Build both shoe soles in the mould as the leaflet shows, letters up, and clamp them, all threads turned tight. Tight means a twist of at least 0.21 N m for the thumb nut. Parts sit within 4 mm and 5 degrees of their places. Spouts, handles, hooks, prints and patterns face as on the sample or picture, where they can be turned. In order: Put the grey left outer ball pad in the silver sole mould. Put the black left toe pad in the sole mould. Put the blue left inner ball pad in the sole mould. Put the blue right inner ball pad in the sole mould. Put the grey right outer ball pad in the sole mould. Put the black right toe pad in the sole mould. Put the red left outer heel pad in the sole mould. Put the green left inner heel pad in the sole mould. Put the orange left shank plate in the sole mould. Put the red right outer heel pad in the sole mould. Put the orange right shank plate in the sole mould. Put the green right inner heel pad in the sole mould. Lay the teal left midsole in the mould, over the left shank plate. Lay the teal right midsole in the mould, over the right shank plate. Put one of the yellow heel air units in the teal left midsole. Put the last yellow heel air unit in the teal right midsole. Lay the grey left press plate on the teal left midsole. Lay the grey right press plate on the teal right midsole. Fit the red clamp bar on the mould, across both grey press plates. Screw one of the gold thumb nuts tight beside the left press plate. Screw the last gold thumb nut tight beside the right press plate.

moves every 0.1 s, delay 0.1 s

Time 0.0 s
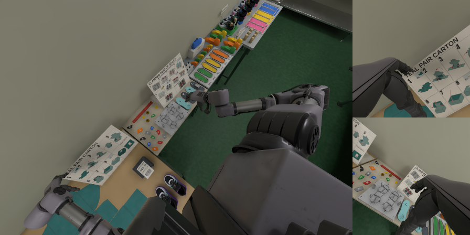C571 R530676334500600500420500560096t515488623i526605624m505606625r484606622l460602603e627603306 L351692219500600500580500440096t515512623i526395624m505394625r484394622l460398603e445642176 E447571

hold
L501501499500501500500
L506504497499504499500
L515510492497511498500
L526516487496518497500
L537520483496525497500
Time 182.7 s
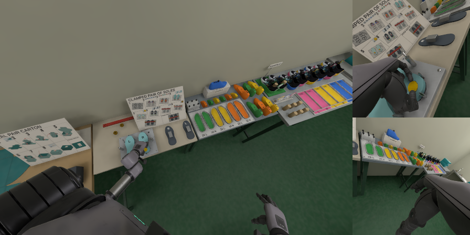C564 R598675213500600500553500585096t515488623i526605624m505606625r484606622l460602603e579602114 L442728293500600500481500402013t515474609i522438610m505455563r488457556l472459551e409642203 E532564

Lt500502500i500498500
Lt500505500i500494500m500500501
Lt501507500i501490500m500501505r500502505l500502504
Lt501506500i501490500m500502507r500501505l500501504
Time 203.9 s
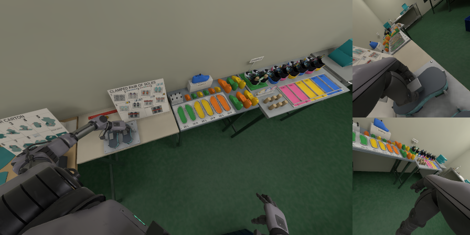C564 R596675215500600500553500585096t515488623i526605624m505606625r484606622l460602603e576602116 L398720327500600500405500470023t515473625i522435625m505435626r488458556l472460551e369618263 E532564

L500501500
hold
hold
L500500500t501493499i500503500m500503499
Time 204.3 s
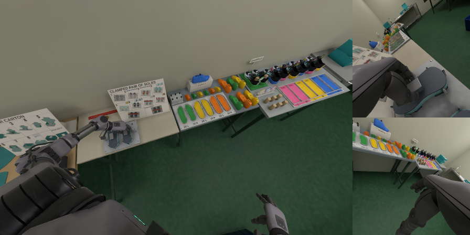C564 R595675215500600500553500585096t515488623i526605624m505606625r484606622l460602603e576602116 L398721327500600500405500470023t515473625i522435625m505435626r488458556l472460551e369619263 E532564

Lt499500500i500501500m500501500
Lt500501500i500499500m500499500
hold
Lt500500499i500499500m500499500
Lt500501500i500499500m500499500
Lt500505500i500495500m500495500
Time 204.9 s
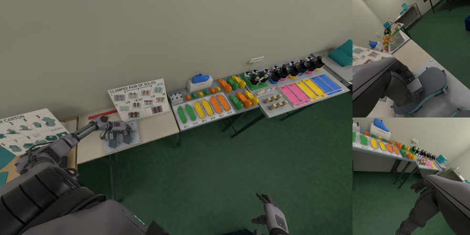C564 R596675215500600500553500585096t515488623i526605624m505606625r484606622l460602603e576602116 L398721327500600500405500470027t515475625i522433626m505433626r488458556l472460551e370619263 E532564

Li501494500m500494500r500501504l500501504
Lt500503500i500496500r500502506
Lr500502507l500501505
Lm500500499r500501505l500501504
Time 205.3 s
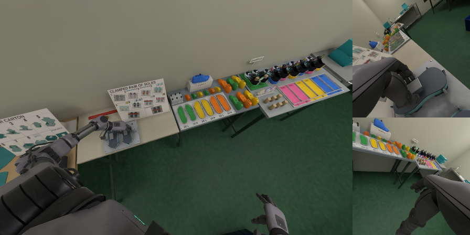C564 R596675215500600500553500585096t515488623i526605624m505606625r484606622l460602603e576602116 L398721327500600500405500470037t515479625i523428626m505427626r489460561l473461555e369619263 E532564

Lr500500504l500501504
L500497500
L500491500
L499481500
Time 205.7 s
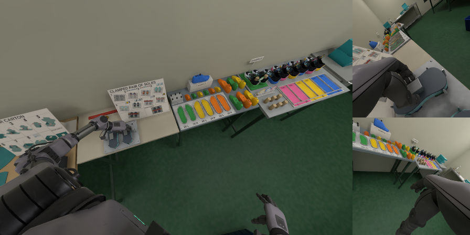C564 R596675215500600500553500585096t515488623i526605624m505606625r484606622l460602603e576602116 L398721327500600500405500470037t515480625i523428626m505428625r489460566l473462559e369619263 E532564

L499471501
L503470503500498500500
L510476507500494500500
L517486512500487500500
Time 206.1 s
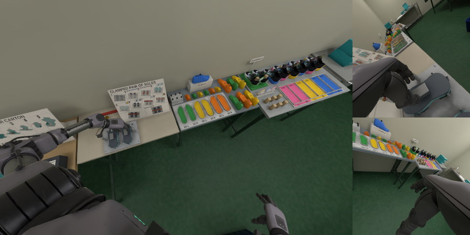C564 R595675215500600500553500585096t515488623i526605624m505606625r484606622l460602603e576602116 L399710328499600500405500468037t515480625i523428626m505428625r489460566l473462559e363606266 E532564

L523494518500479500500
L521499522500474500500
L516500522501471499500
L505500521501470500500
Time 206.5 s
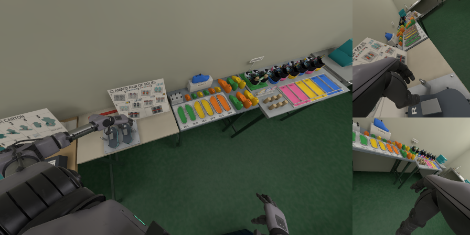C564 R596675215500600500553500585096t515488623i526605624m505606625r484606622l460602603e576602116 L407707335499600499419499441037t515480625i523428626m505428625r489460566l473462559e363609263 E532564

L493500518501470500500
L482501515501470500500
L471502512501470500500
L469505507501475501500
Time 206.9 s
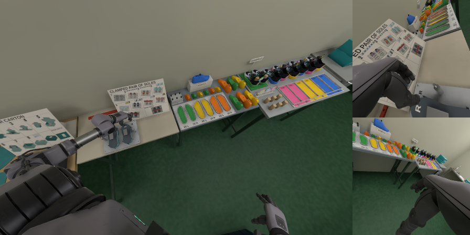C564 R596675215500600500553500585096t515488623i526605624m505606625r484606622l460602603e576602116 L403707342500600500450500414037t515480625i523428626m505428625r489460566l473462559e366617257 E532564

L474507505501483501500
L482508502500489501500
L492505501500495500500
hold
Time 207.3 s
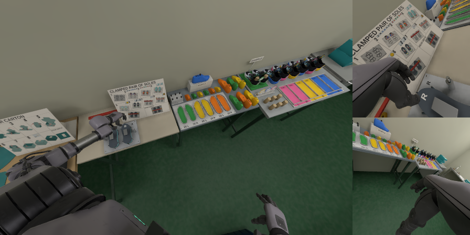C564 R596675215500600500553500585096t515488623i526605624m505606625r484606622l460602603e576602116 L394710344500600500470499404037t515480625i523428626m505428625r489460566l473462559e367619254 E532564

hold
hold
B498502499
B494506496
B488513492
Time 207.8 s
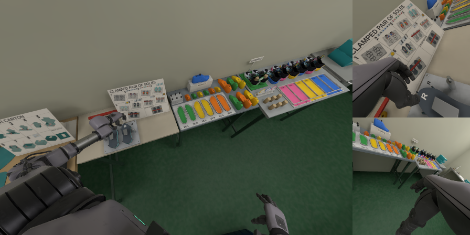C564 R595675215500600500553500585096t515488623i526605624m505606625r484606622l460602603e576602116 L394710344500600500470500404037t515480625i523428626m505428625r489460566l473462559e367619254 E532564

B481520488
B474527484
B469533481
B463539477
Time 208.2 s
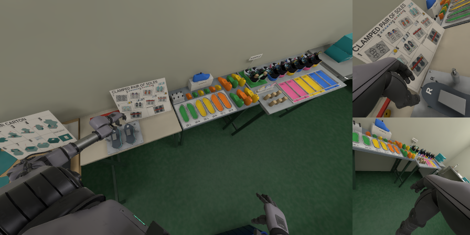C564 R597674215500600500553500585096t515488623i526605624m505606625r484606622l460602603e580602117 L395709343500600500471500404037t515480625i523428626m505428625r489460566l473462559e370619253 E532564

B459544473
B456547471
B454550470
B450553468
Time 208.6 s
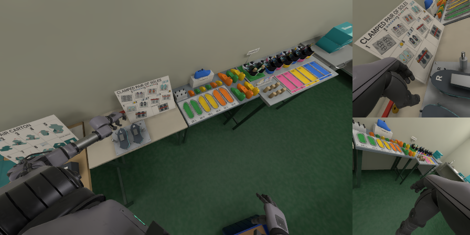C564 R592675212500600500554500584096t515488623i526605624m505606625r484606622l460602603e576603115 L392710343500600500470500405037t515480625i523428626m505428625r489460566l473462559e367620253 E532564

B449554468
B450553468
B450554467
B452552469
